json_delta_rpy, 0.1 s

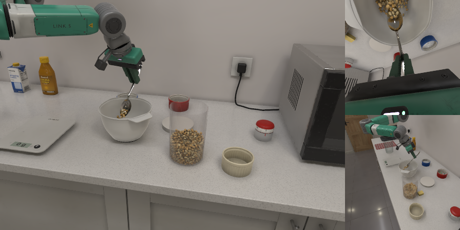R 393 -38 192, 13 46 -88, -96 27 0, 10. Base. Camera 664 -839 471, -15 89 -44, 98 18 3

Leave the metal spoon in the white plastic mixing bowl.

{"arm": {"position": {"x": -1.2, "y": -4.5, "z": -3.1}, "rotation": {"roll": 2.9, "pitch": -0.7, "yaw": 0.0}, "grip": 0.00}}
